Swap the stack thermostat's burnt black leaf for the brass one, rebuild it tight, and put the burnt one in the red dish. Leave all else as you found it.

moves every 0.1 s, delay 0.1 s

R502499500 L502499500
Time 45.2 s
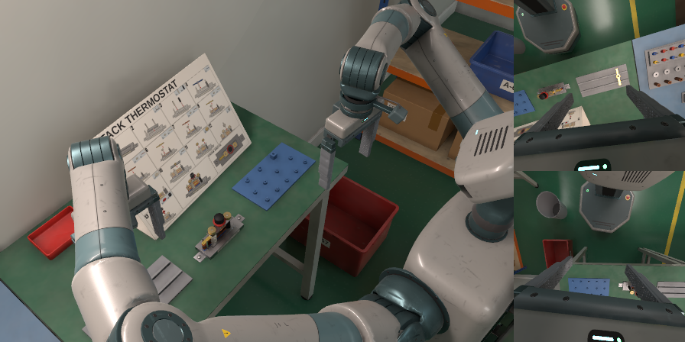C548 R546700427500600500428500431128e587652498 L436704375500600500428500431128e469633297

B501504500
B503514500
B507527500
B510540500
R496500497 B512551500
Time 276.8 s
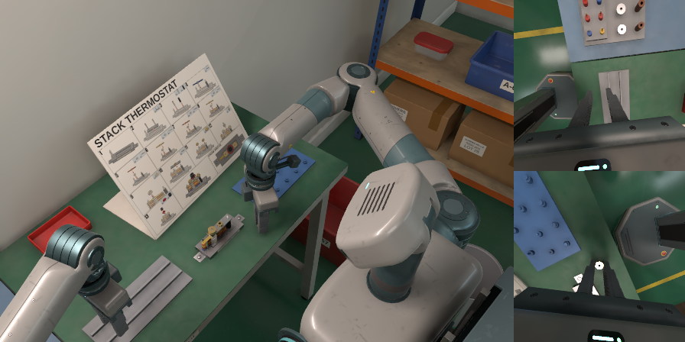C548 R499755429500600500528499404019e559691489 L426731352501600500420501561033e402676272

R501482500
R499468500
R495458499500499500500
R481457499500497500500e484471492
R465464498500496500500
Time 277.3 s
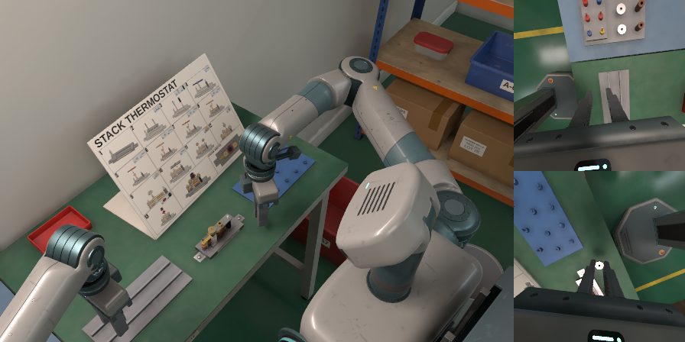C548 R499746429500600500528500404019e559686489 L426731352501600500420501561033e402676272

R453476497500496500500
R451485497500496500500
R461491498501497501500
R473494498
R486497499
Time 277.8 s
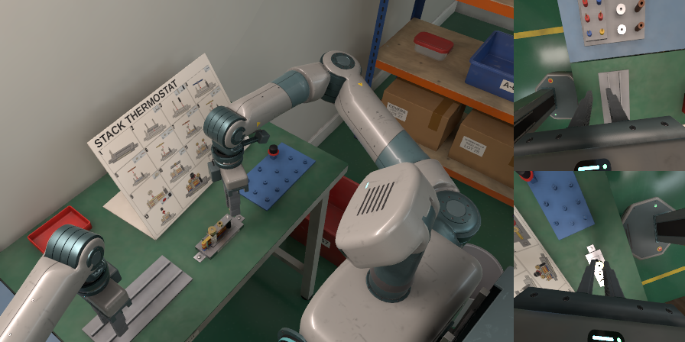C548 R480735428501600500534499406019e543678482 L426731352501600500420501561033e402676272

R493498500500499501500
R497499500
R498499500
hold
hold
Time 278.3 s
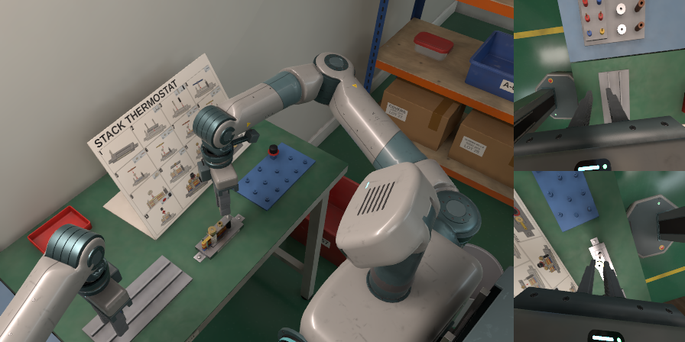C548 R476735427500600500535500406019e541678481 L426731352501600500420501561033e402676272

hold
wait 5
R505503500
R508508501
R509511501
R508512501
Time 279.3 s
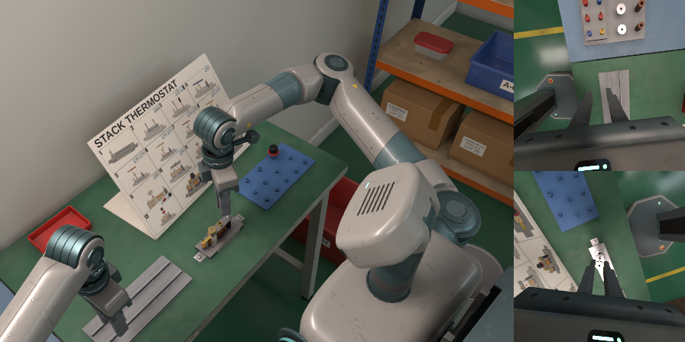C548 R477737428500600500535500406019e543680482 L426731352501600500420501561033e402676272

R505510501
R503509500
R501508500
R501507500
hold
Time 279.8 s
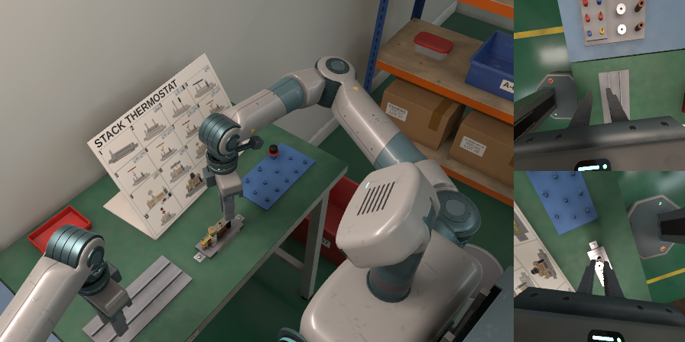C548 R479741428500600500535500406019e543683482 L426731352501600500420501561033e402676272

hold
hold
R502500500500524500500e502493500
R502500500500548500500e503484499
R502500500500565500500
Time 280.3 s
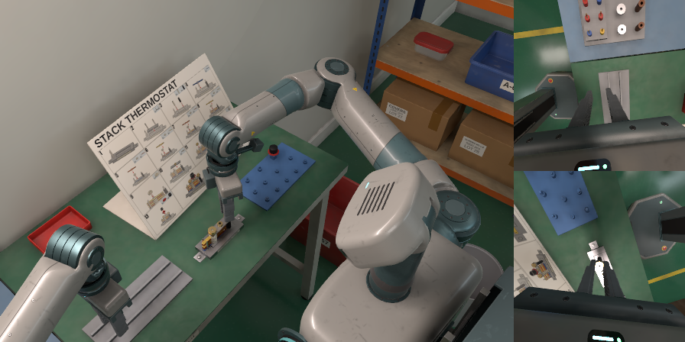C548 R478742428500600500521500402019e544680482 L426731352501600500420501561033e402676272

R502500500500569500500e503485499
R501500500500569500500
R501500500500570500500
R501500500499570500500e501489498
R501500500500570500500
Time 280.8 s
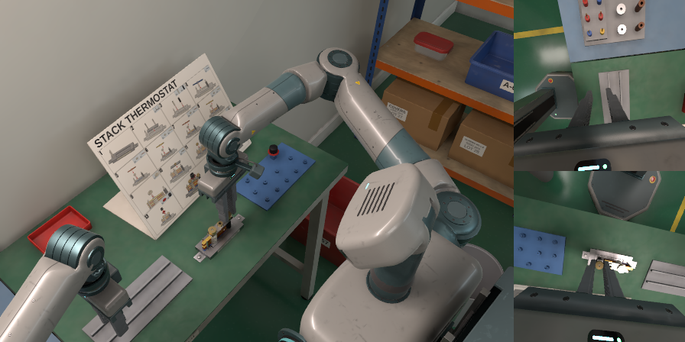C548 R478742428500600500426500432019e545674481 L426731352501600500420501561033e402676272

R501500500500570500500
R501500500500570500500
R501500500500570500500e502487498
R502500500500570500500
R502500500500570500500
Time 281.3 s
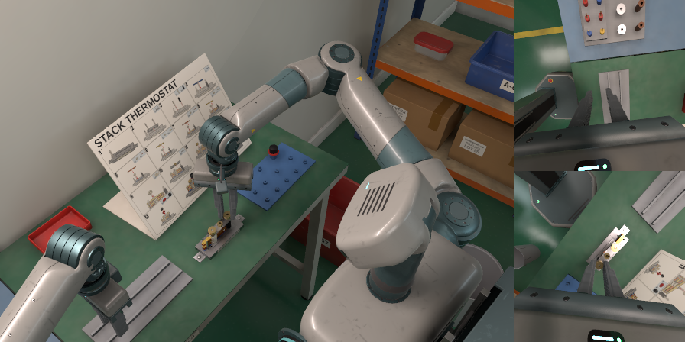C548 R478742428500600500402500522019e545670481 L426731352501600500420501561033e402676272

R502500500500570500500
R502500500500570499500e500486496
R502500500500570499500
R502500500500570499500
R502500500500570500500
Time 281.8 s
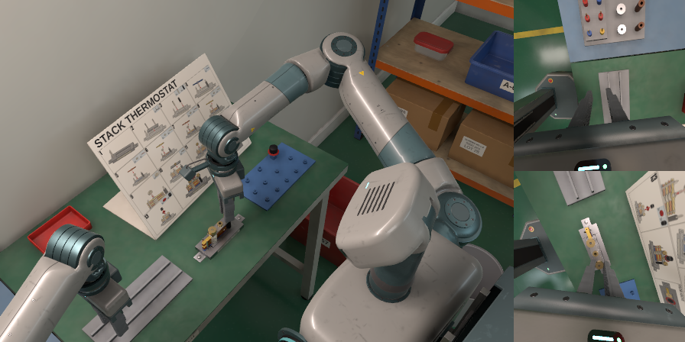C548 R478742428500600500482500598019e546662479 L426731352501600500420501561033e402676272

R502500500500570500500e500483493
R502500500500570500500e501475490
R502500500500571499500
R502500500500572499500e498476488
R502500500500572499500
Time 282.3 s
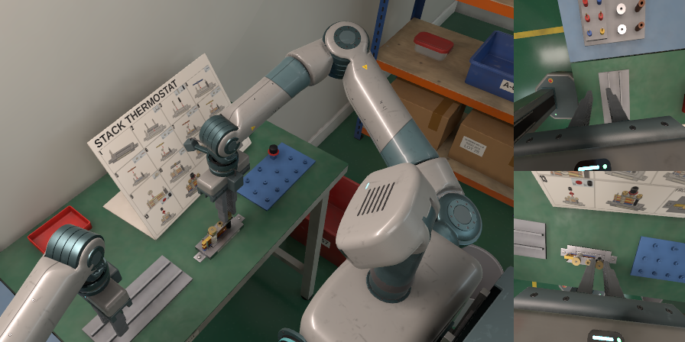C548 R478742428499600499570501571019e547655476 L426731352501600500420501561033e402676272

R502500500501573499500
R502500500501569499500
R502500500501549499500
R502500500500521499510
R502500500500483500508
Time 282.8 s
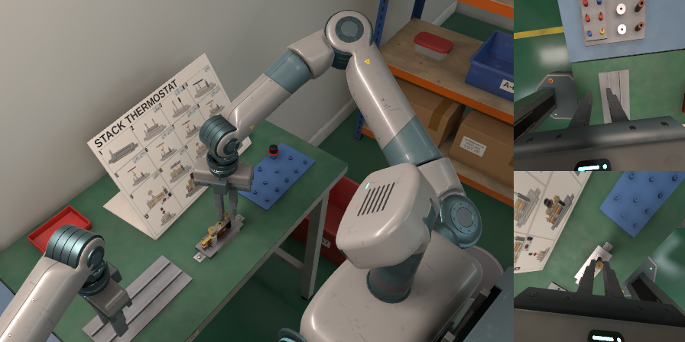C548 R478742428500600500596500473019e546645471 L426731352501600500420501561033e402676272

R502500500500453500500e499514507
R501499500500434500500
R501498499500428500500
R501499500500428500500
R501499500500429501500e500521510
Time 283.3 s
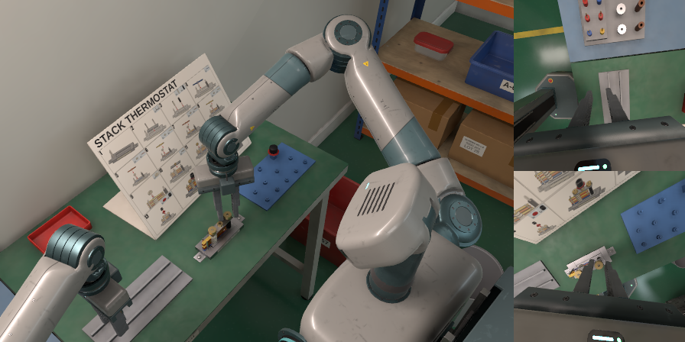C548 R479742428500600500588500547027e546653475 L426731352501600500420501561033e402676272

R501499500500430501500
R501499500500430501500
R502499500500430500500e499518507
R501499500500430500500
R501499500500430500500
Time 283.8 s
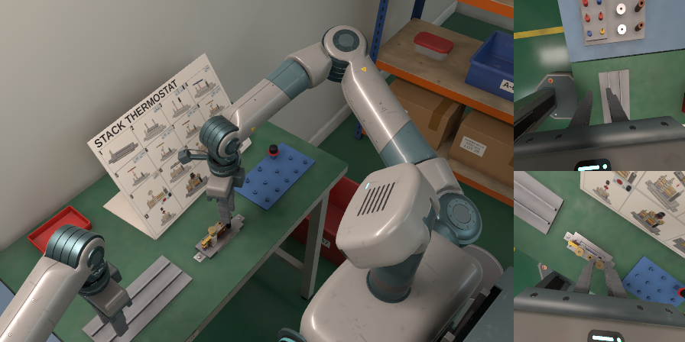C548 R479742428500600500501500600027e546661478 L426731352501600500420501561033e402676272

R501499500500430500500e498517505
R501500500500430500500
R501500500500430500500
R502500500499430500500e499515504
R502499500499430500500
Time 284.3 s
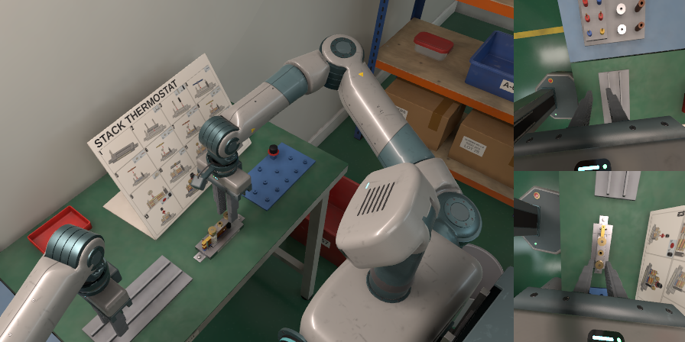C548 R478742428500600500413500549027e545668480 L426731352501600500420501561033e402676272

R502499500500430500500
R501499500500430501500
R501499500500430500500e497514502
R501499500500430500500
R501499500500430500500e497511501
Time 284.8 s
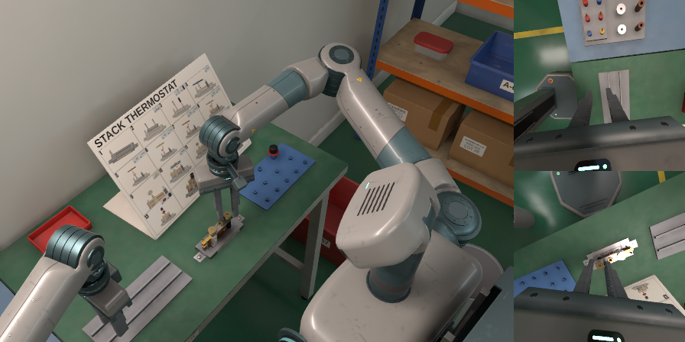C548 R479742428500600500415500447027e545674481 L426731352501600500420501561033e402676272

R501499499500430501500
R501499500500430501500
R502500500500430500500e498511501
R501499500500434500500
R501499500500453500500
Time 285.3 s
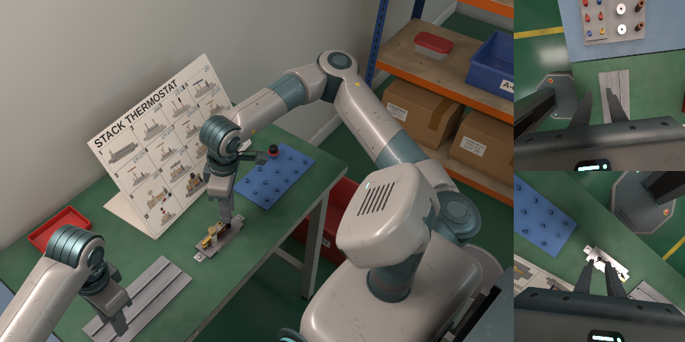C548 R479742428500600500494500400027e544678482 L426731352501600500420501561033e402676272

hold
hold
hold
hold
R501500500500500500483
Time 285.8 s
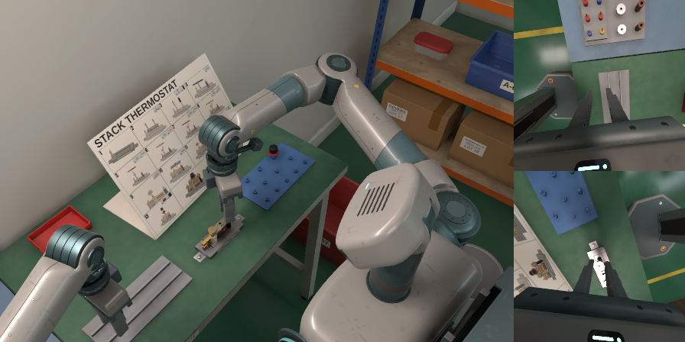C548 R478742428500600500535500406027e544680482 L426731352501600500420501561033e402677272

hold
hold
hold
R502499500500504500500
R502499500500524500500
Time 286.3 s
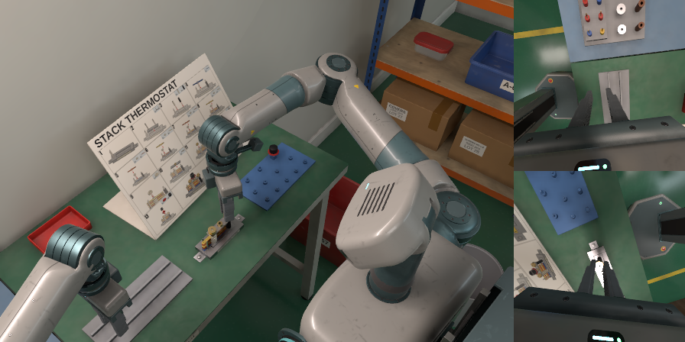C548 R478742428500600500534500406018e544680482 L426731352501600500420501561033e402677272

R502500500500546500500
R501499500500562500500e502488499
R501499500500568500500
R501499500500570500500
R501499500501570500500
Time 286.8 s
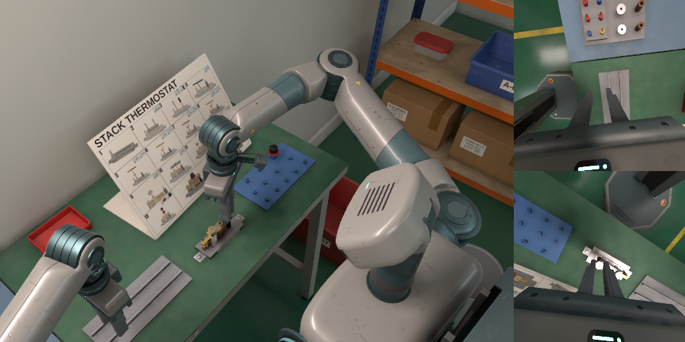C548 R478742428500600499451499413018e545675482 L426731352501600500420501561033e402676272

R502500500500570500500
R502499500500570500500e501487497
R502499500500570500500
R502499500500570499500
R502499500500570499500
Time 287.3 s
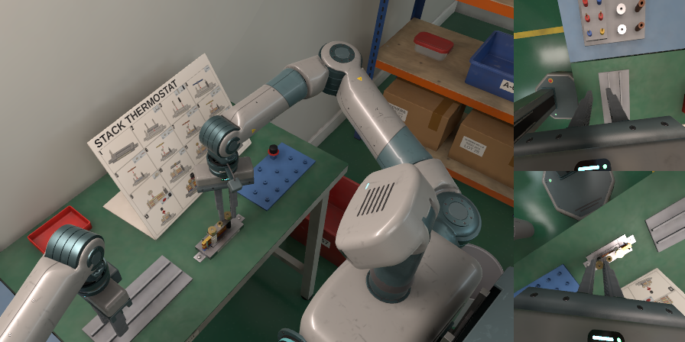C548 R478742428500600500400500500018e545670481 L426731352501600500420501561033e402677272

R502499501500570499500e500486496
R502499501500570500500
R502499501500570500500
R502500500501571500500e499485495
R502500500500571499500
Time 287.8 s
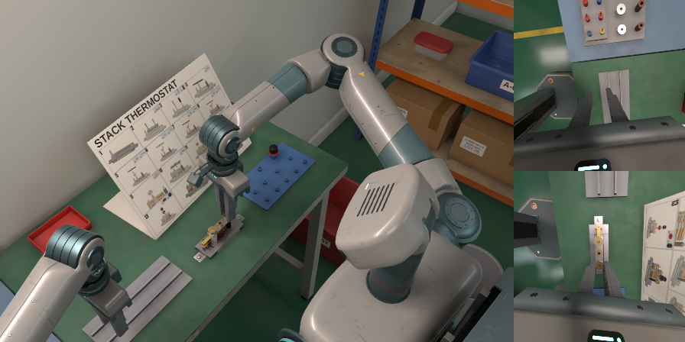C548 R478742428499600499443500582018e546665480 L426731352501600500420501561033e402677272

R502500500500570499500e499482493
R502499500500570499500
R502499500500570499500
R502499500501570499500
R502499500501570500500
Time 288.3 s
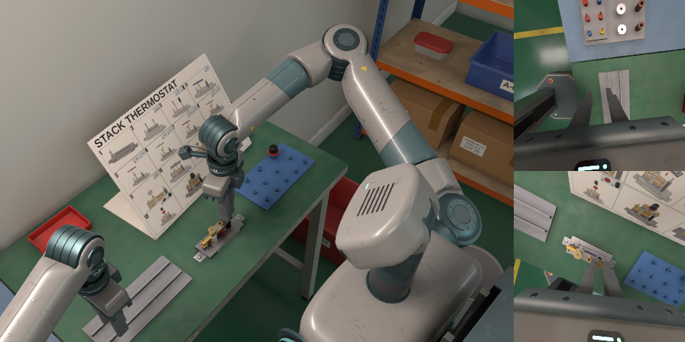C548 R478742428500600499554501584018e546656476 L426731352501600500420501561033e402677272

R502499500501571500500e498480490
R502499500500572500500
R502499500500573499500
R502499500500570499500e497479487
R502499500500549499500
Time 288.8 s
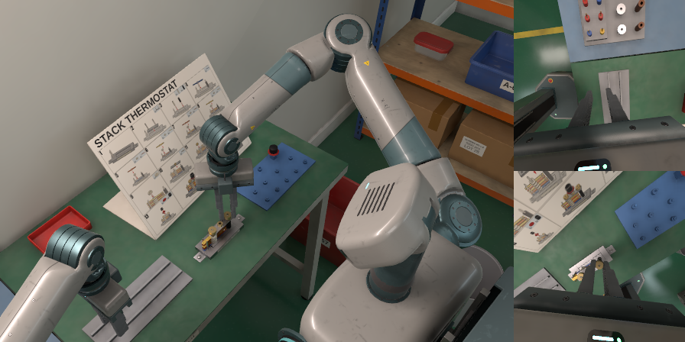C548 R478742428500600500600500491018e546647472 L426731352501600500420501561033e402676272

R502499499500521500510
R502499500500483500500
R501499500500453500500
R501500501500434500500
R501500500500428500500e497522510
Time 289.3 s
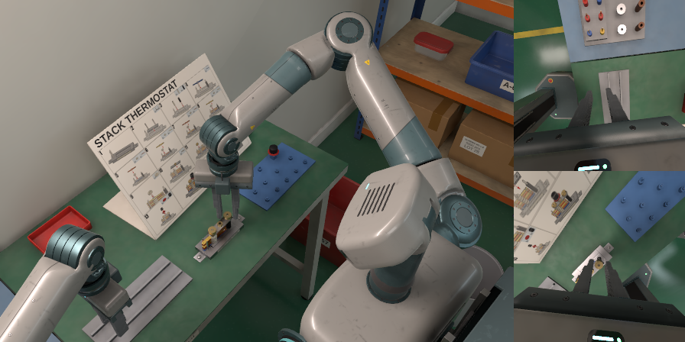C548 R479742428500600500599500516028e546650473 L426731352501600500420501561033e402677272

R501499500500428500500
R501499499500429501500
R501499500500430501500
R502500500500430501500e499519507
R502500500500430500500
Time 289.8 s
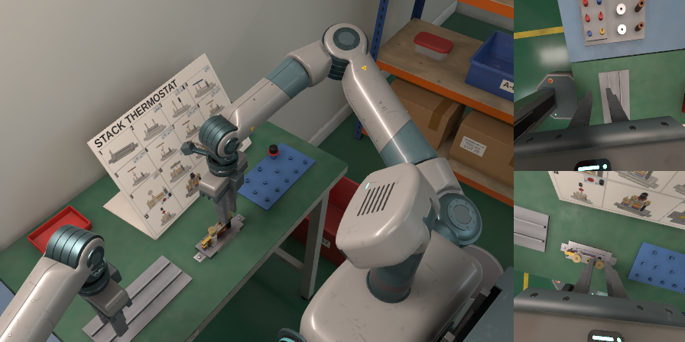C548 R478742428500600500542500591028e546657477 L426731352501600500420501561033e402676272

R501499500500430500500
R501499500500430500500e498517505
R501499500500430500500
R501499500500430500500
R501500500499430500500e499516505
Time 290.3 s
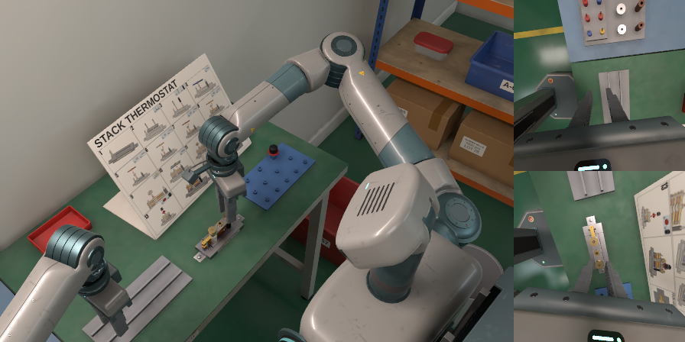C548 R478742428500600500433500574028e545666479 L426731352501600500420501561033e402677272

R502500500499430500500
R502499500499430501500
R502499500500430501500e499514503
R501499500500430501500
R501500500500430500500
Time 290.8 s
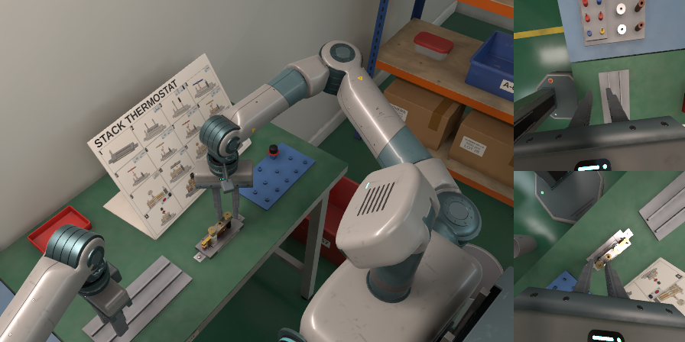C548 R479742428500600500401500487028e545671481 L426731352501600500420501561033e402676272

R501499499500430500500e496513501
R501500500500430500500
R501499500500430501500
R501499500500430500500e497511501
R502499500500430500500
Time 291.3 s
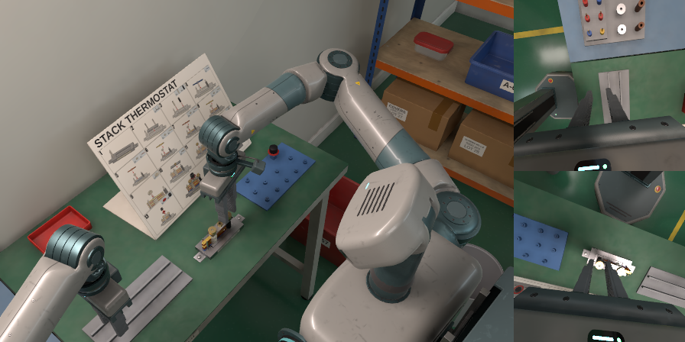C548 R478742428500600499463499407028e545676482 L426731352501600500420501561033e402677272

R501499499500434500500
R502500500500453501500
hold
hold
R501499500
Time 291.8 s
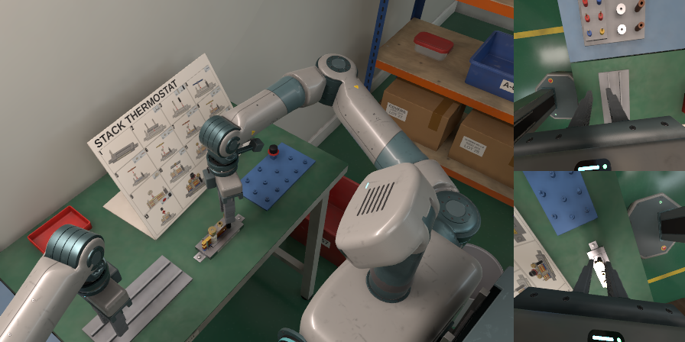C548 R479742428500600500535500406028e544680482 L426731352501600500420501561033e402676272

hold
hold
hold
R501499500500500500482
hold
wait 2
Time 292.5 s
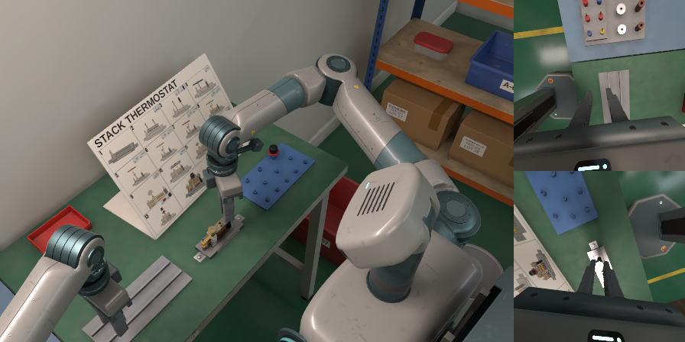C548 R478742428500600500535500406018e544680482 L426731352501600500420501561033e402676272

R502499500500513500500
R502499500500535500500e501492499
R502499500500556500500
R502499500500566500500
R502499500500569499500
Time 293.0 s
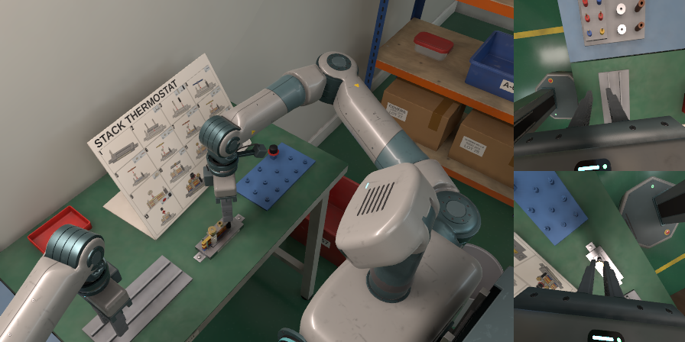C548 R478742428500600500491500400018e545677482 L426731352501600500420501561033e402676272

R501499500500570499500e500488498
R501499500500570499500
R502499500501570500500
R502499500501570500500e500488497
R502499500500570500500
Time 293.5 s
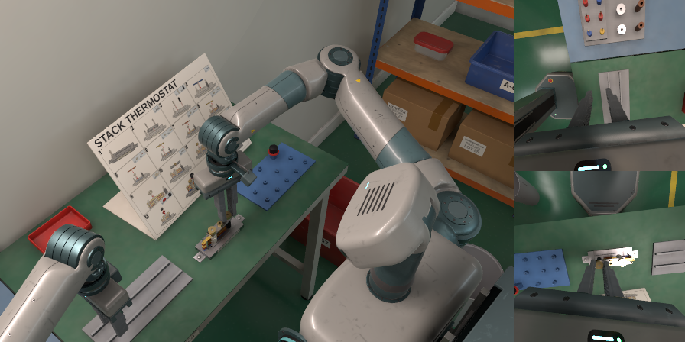C548 R478742428500600500409500459018e545672481 L426731352501600500420501561033e402676272

R502499500500570500500e501487497
R502499500500570500500
R502499500500570500500e501485496
R502499500500570500500
R502499500500570500500
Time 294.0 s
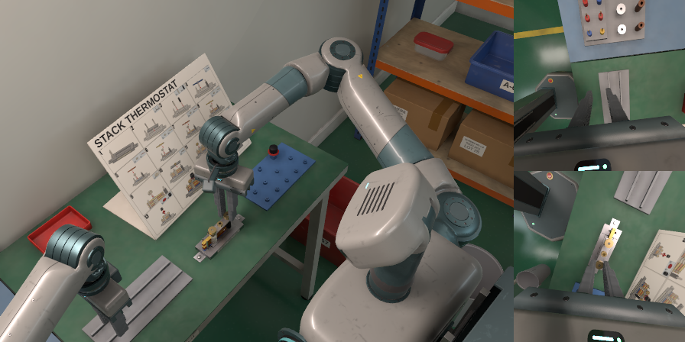C548 R478742428500600500420500560018e546666480 L426731352501600500420501561033e402676272

R502499500500570499500e500485495
R502499500500570499500
R502499500500570499500
R502499500500570500500
R502499500501570500500e499482493
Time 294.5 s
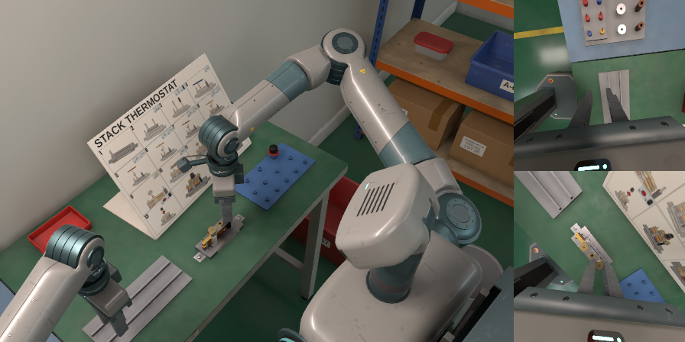C548 R478742428500600499503501600018e546661478 L426731352501600500420501561033e402677272

R502499500501570500500
R502499500501571499500
R502499500500572499500e498480490
R501499500500573499500
R501499500500574499500
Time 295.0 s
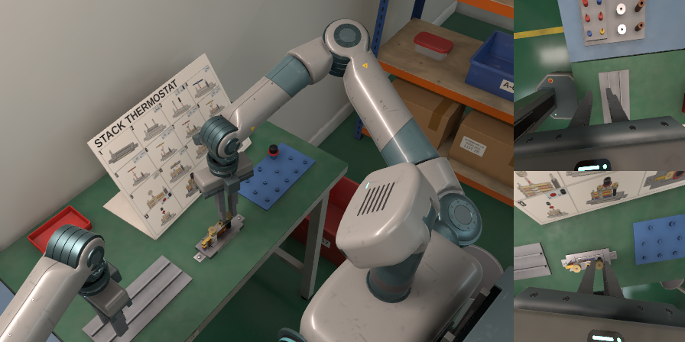C548 R478742428500600499594501535018e546651474 L426731352501600500420501561033e402676272

R502499500501560499500
R502499500501536500500
R502499500500502500510
R502499500500467500509
R502499500500442500500e499518509
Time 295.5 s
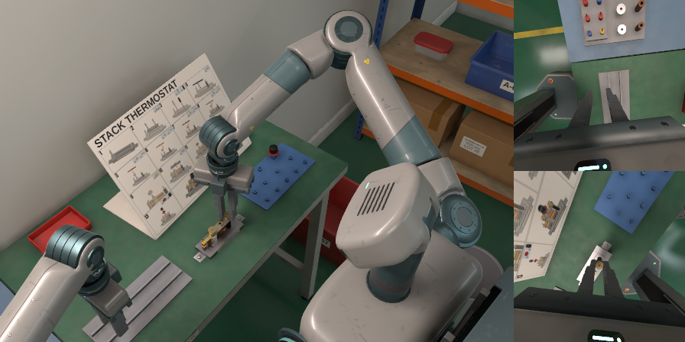C548 R478742428500600500597500474019e546646472 L426731352501600500420501561033e402676272

R501500500500430500500
R501499500500428500500
R501500500500428500500
R501499500500429501500e499520508
R501499500499430501500
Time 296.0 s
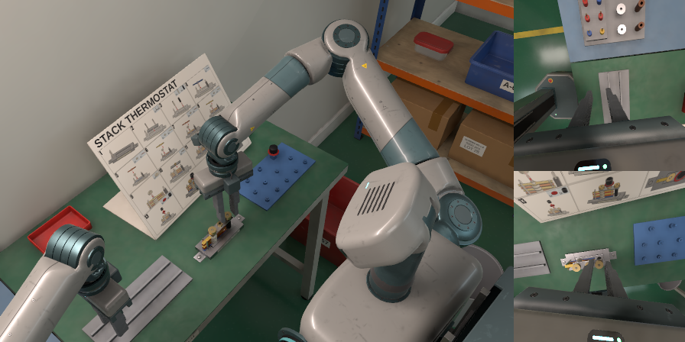C548 R478742428500600500568500573027e546657477 L426731352501600500420501561033e402676272

R501499500500430500500
R501499500500430500500e498517505
R501500500500430500500
R501500500500430500500
R502500500500430500500e499516505
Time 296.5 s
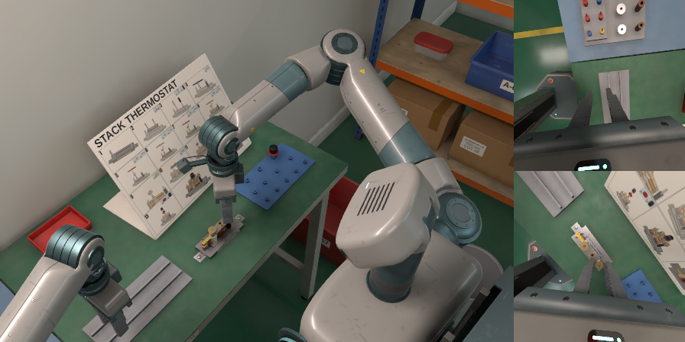C548 R478742428500600500479500598027e546662479 L426731352501600500420501561033e402676272

R502499500499430500500
R502499500499430500500
R501499500499430500500e499515504
R501500500500430501500
R501499500500430501500
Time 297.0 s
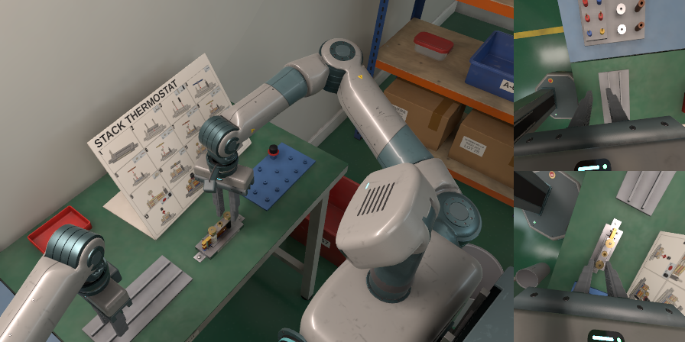C548 R479742428500600500402500519027e545670481 L426731352501600500420501561033e402676272

R501499499500430501500e498512502
R501499500500430500500
R501500500500430500500
R502500500500430500500
R501499500500430500500e497512501
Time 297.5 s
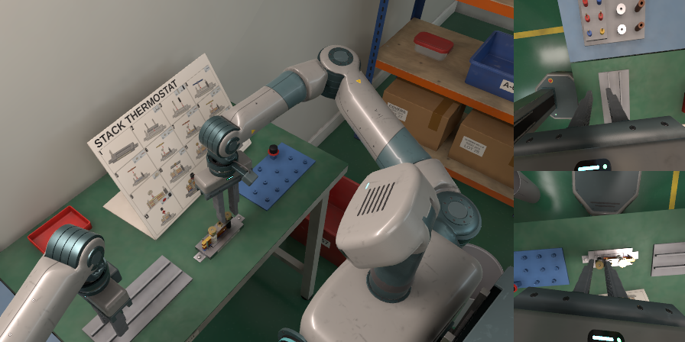C548 R478742428500600500436500423027e544676482 L426731352501600500420501561033e402676272

R502499500500430500500
R501499500500430501500
R501499500500443501500
R501499500500465500500e498505500
hold
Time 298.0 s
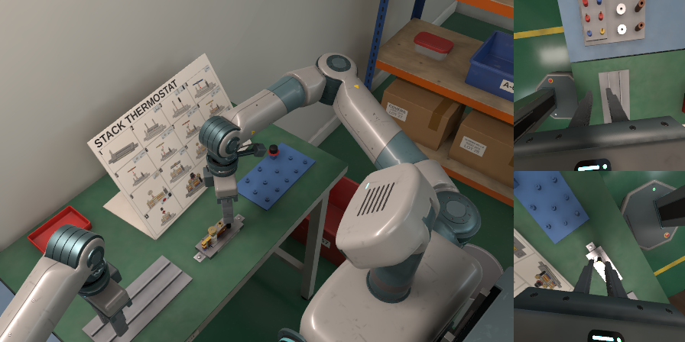C548 R478742428500600500523500403027e544680482 L426731352501600500420501561033e402676272

hold
hold
hold
R502500500500500501483
hold
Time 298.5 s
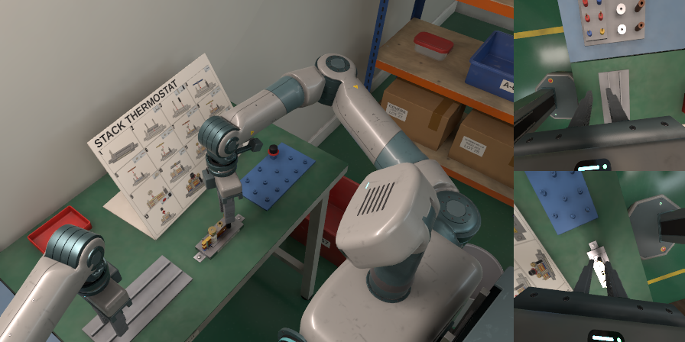C548 R478742428500600500535500406019e544680482 L426731352501600500420501561033e402676272

hold
hold
R501500500500513500500
R501500500500536500500
R501500500500556499500e499491498
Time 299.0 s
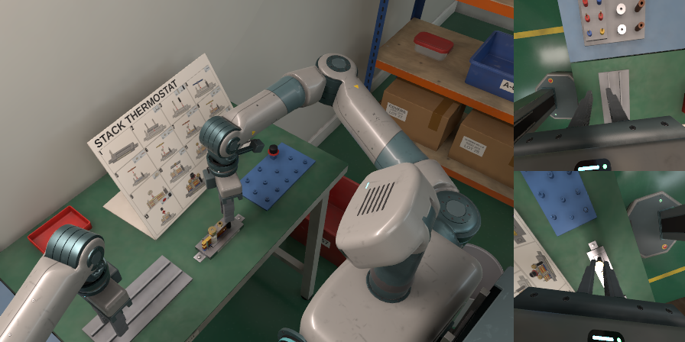C548 R478742428500600500528500404018e544680482 L426731352501600500420501561033e402676272

R501500500500566499500
R501500500500569500500
R502500500500570500500
R502500500500570500500e502487498
R502500500500570500500
